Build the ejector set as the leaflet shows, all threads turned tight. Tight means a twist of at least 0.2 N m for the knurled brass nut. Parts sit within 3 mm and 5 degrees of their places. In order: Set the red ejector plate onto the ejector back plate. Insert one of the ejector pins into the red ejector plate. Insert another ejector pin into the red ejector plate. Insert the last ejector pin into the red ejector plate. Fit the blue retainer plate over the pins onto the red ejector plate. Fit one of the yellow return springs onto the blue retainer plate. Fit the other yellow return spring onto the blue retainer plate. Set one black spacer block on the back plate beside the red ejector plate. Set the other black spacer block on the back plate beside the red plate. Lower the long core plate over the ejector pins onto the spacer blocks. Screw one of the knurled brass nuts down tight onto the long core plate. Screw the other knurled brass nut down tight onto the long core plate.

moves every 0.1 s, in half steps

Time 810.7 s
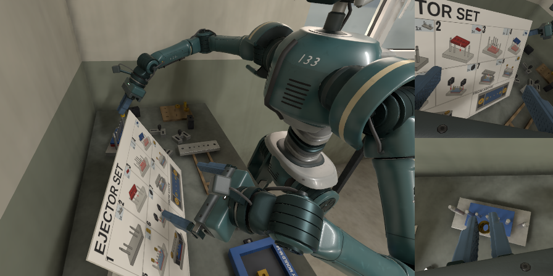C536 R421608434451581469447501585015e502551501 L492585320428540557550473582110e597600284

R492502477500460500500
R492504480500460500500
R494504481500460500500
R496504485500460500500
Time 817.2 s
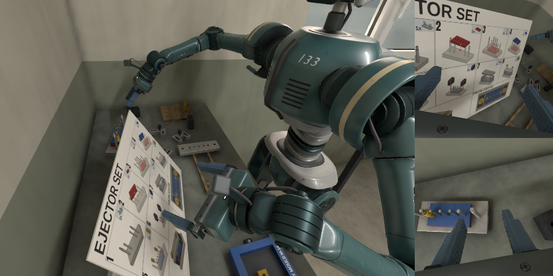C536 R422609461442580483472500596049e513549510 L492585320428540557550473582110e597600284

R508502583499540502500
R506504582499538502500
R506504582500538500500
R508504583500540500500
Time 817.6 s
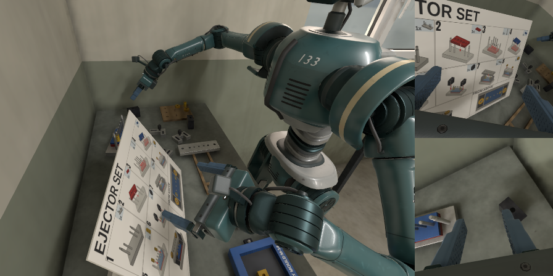C536 R424610478439579500500500600049e519548514 L492585320428540557550473582110e597600284

R507504581500540500500
R506504582502540501500
R507506578502538501500
R507504566502532501500
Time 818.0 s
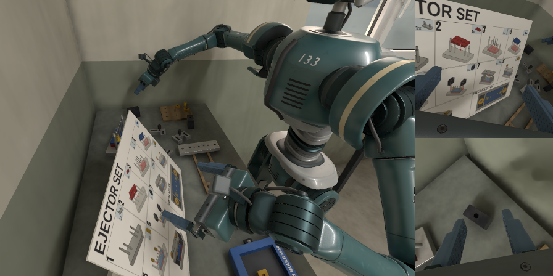C536 R426611495441579518529500596049e523547516 L492585320428540557550473582110e597600284

R504502549500524500500
R502500526
R501502508500504500500
hold
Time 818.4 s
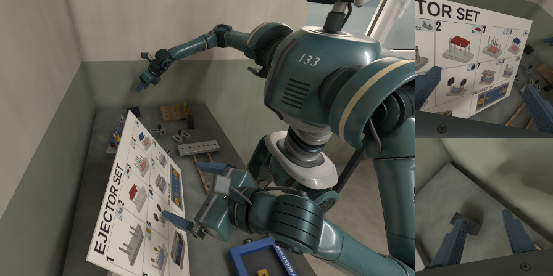C536 R426611500442578522536500593049e524547516 L492585320428540557550473582110e597600284

hold
hold
hold
R500500497
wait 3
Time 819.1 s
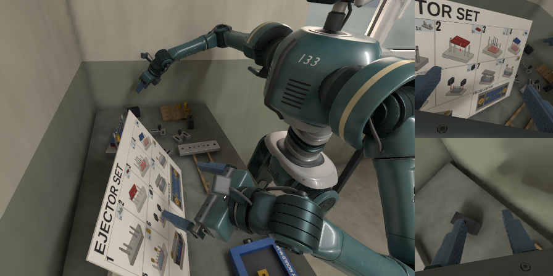C536 R426611499442578523536500593049e523547516 L492585320428540557550473582110e597600284

B496502497
B485506487
B470512474
B457517463
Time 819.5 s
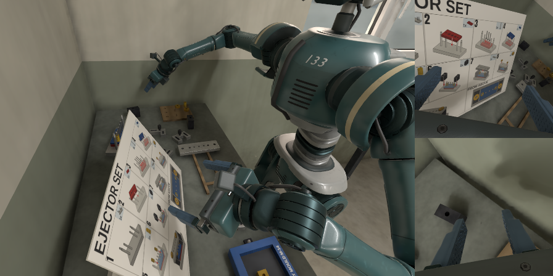C536 R440612506444579525541500591049e534547518 L497585324431540560554473580110e600600283

B451520458
B452519459
B460516465
B472511476
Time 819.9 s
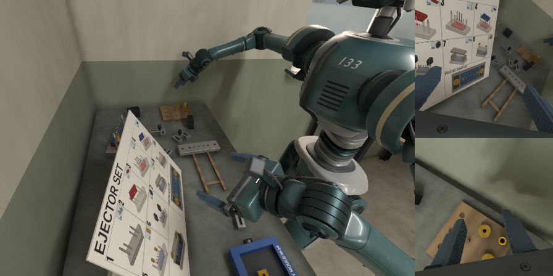C536 R474611519446578532551500586049e570547520 L511584332438540568563473573110e608600280

B488505489
hold
hold
hold
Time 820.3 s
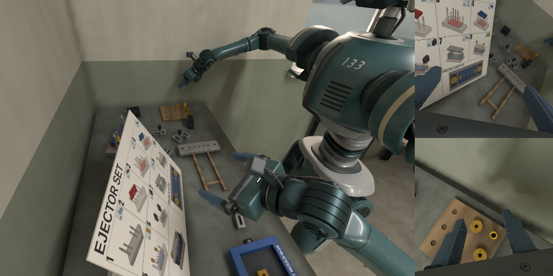C536 R476611520447579532551500586049e576547520 L511585332439540568563473573110e609600279

hold
hold
hold
R503518500500506500500
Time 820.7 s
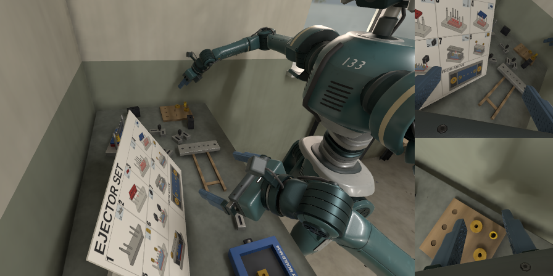C536 R476611520447578532552500586049e575547520 L511585332439540568563473572110e608600279

R507538497500514500500
R508556496500518500500
R508562496502520501500
R507556497502514501500
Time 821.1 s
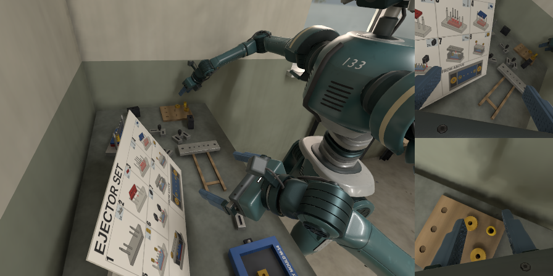C536 R478621520451578539561500579049e571550519 L511585332439540568563473572110e609600279

R503542500
R502522501
hold
hold
hold
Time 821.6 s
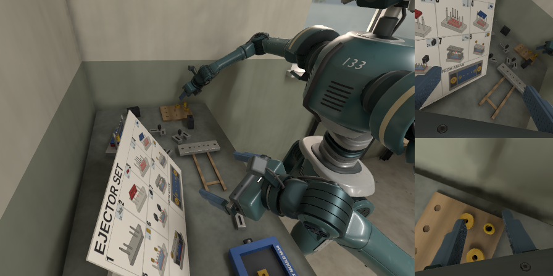C536 R479627520452578540563499577049e570552518 L511585332439540568563473572110e609600279

hold
hold
R497498500
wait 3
R502514501498500499487
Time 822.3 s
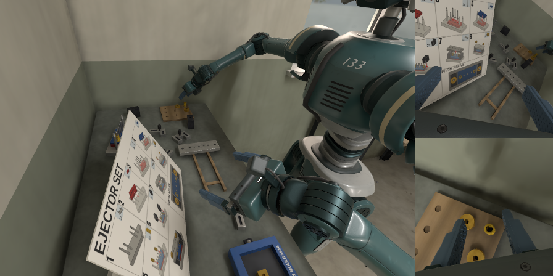C536 R478627520452578540563499577049e569552518 L511585332439540568563473572110e609600279

R503528502498500499483
R505532503
R503528502500500500490
R500526500
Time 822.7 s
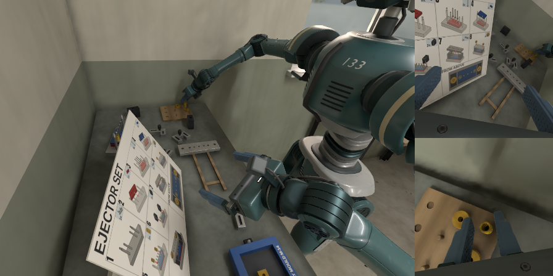C536 R479633520452578540563500577028e568554517 L511585332439540568563473572110e609600279

R500524500
R500514500
hold
R500500500
R500500500500500500472
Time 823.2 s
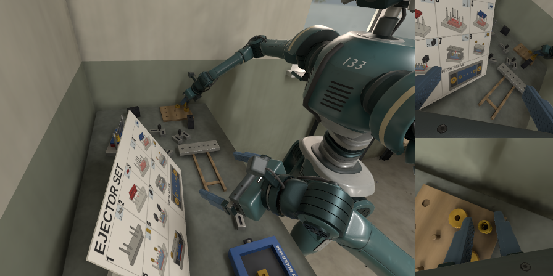C536 R479636520452578540563500577028e567555517 L511585332439540568563473572110e609600279

hold
hold
hold
hold
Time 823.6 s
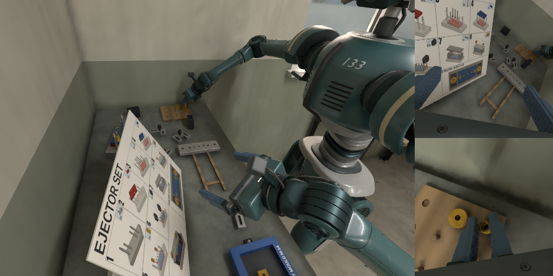C536 R479636520452578540563500577015e567555517 L511585332439540568563473572110e609600279

hold
R500488500
R498472499
R494448488500508500500
R488434475500516500500
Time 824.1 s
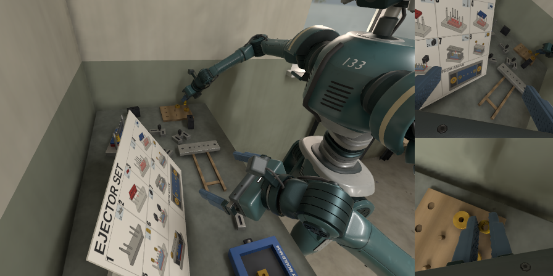C536 R478630520453578541565500576015e568553517 L511585332439540568563473572110e609600279

R477436452500528500500
R465446434500536500500e431508466
R458458420501538498500
R458466417503538500500
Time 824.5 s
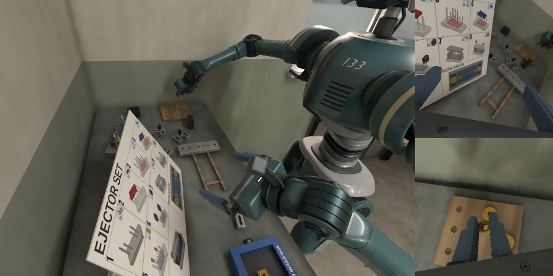C536 R472618507464579550580499559015e556555511 L511585332439540568563473573110e609600279

R457474414500538500500
R456476413500538500500
R457478411500538500500
R457480414502538501500
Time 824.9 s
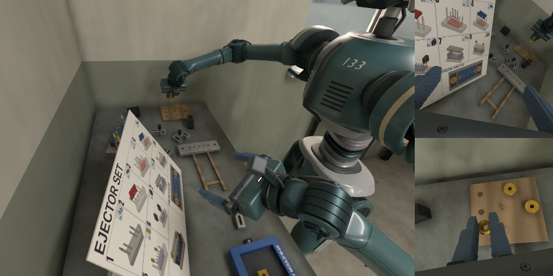C536 R463614488480579558594499535015e537558495 L511585332439540568563473573110e608600279

R464484429502532501500
R473488447502522501500
R486494471500512500500
hold
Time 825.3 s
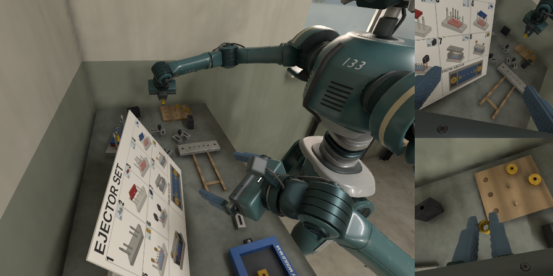C536 R457611477490578561598498518015e527559479 L511585332439540568563473573110e608600279

hold
hold
hold
B502500501
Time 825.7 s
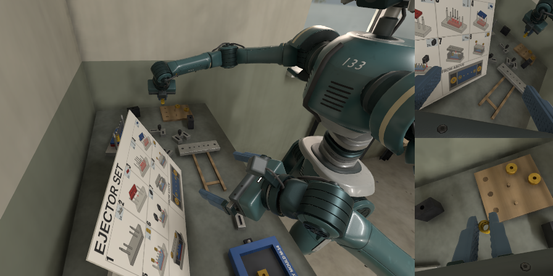C536 R457611476491579561598498517015e527559479 L511585332439540568563473572110e608600279

B510501509
B525503523
B540505537
B549506546
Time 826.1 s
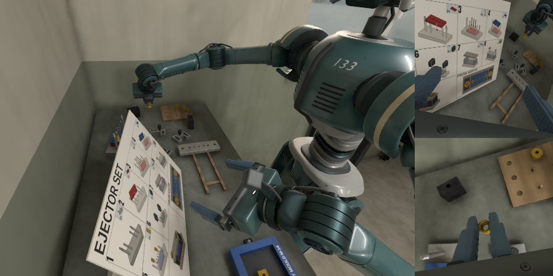C536 R444611465487579560597499523015e513559472 L506584324435540564559473576110e606600277

B550506547
B542505539
B527503525
B510501510
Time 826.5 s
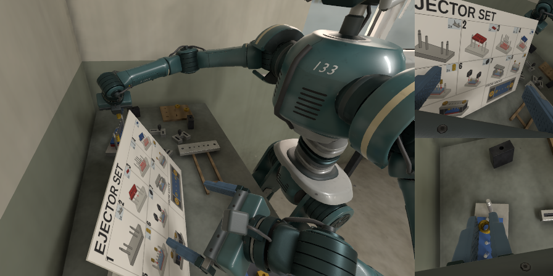C536 R418612440481578559594498534015e487559455 L496585307428540557550472582110e602600272

hold
hold
hold
hold
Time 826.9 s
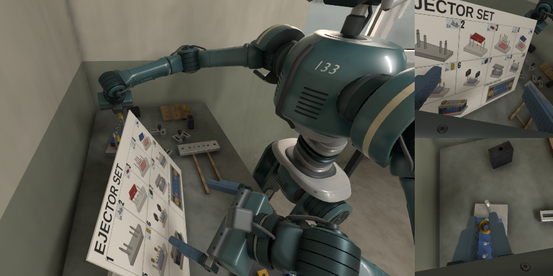C536 R419611440480579559594498534015e487559455 L497585308428540557550473582110e602600272

hold
hold
R498512499
R498522496
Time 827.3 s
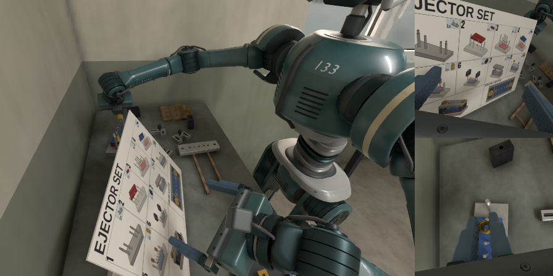C536 R419613440480579559594498534015e487559455 L497585308428540557550473582110e602600272

R500520497
hold
hold
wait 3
R502500501
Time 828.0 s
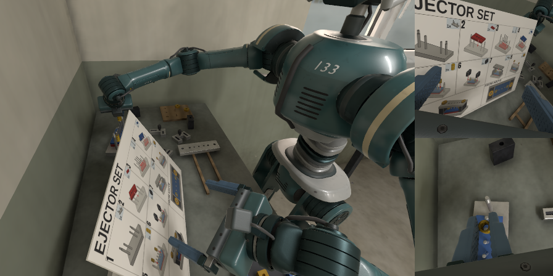C536 R419615440480579559594498534015e487560454 L497585308428540557550473582110e602600272

hold
hold
hold
R495502518
R487506532499500502500
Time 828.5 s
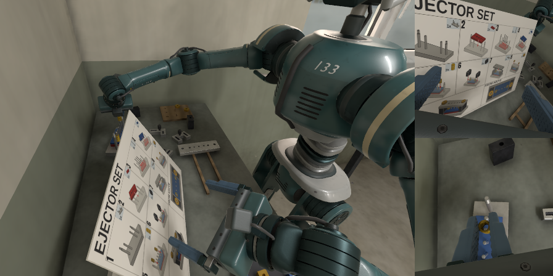C536 R418615441480578559594498534015e488560454 L497585307428540557550473582110e602600272

R489518529
R496526509
R500524500
R500516497
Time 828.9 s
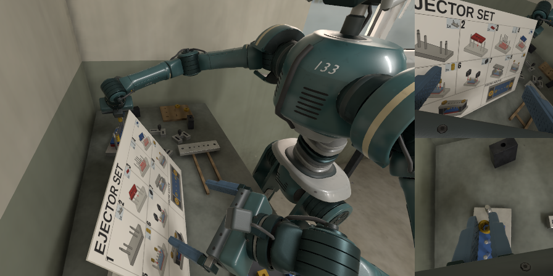C536 R417619444480579558594499534015e488562455 L497585308428540557550473582110e602600272

R500510500
R500504500
hold
hold
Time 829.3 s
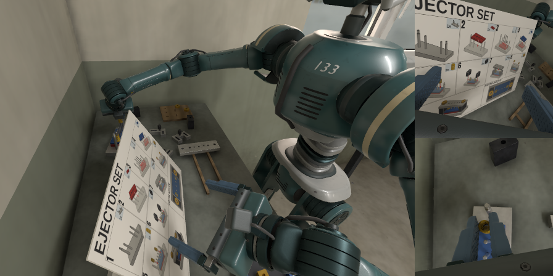C536 R417620444479579558594499534015e488563455 L497585308428540557550473582110e602600272

R500516500
R500534500
R500544500
R498540499
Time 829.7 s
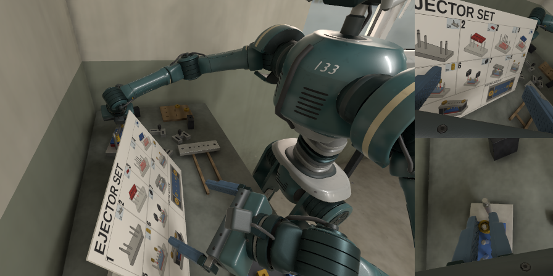C536 R417627445480579558594499534015e488565453 L497585308428540557550473582110e602600272

R500530500
R500518500500500500513
hold
hold
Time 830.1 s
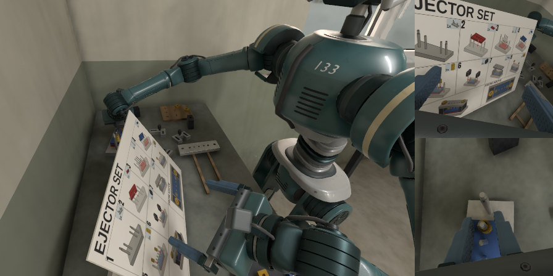C536 R417630445480578559594499534028e489567452 L497585308428540557550473582110e602600272

hold
hold
hold
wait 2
R500486500
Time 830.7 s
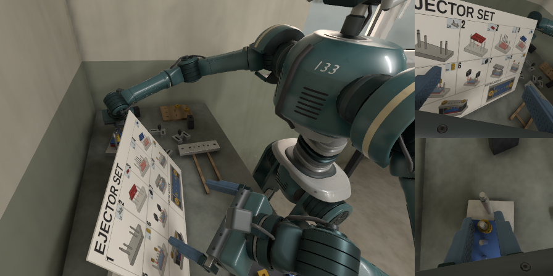C536 R417630445480579558594499534028e489567452 L497585308428540557550473582110e602600272

R500470500
R500452500
R500442500500498500500
R499444502502488501500
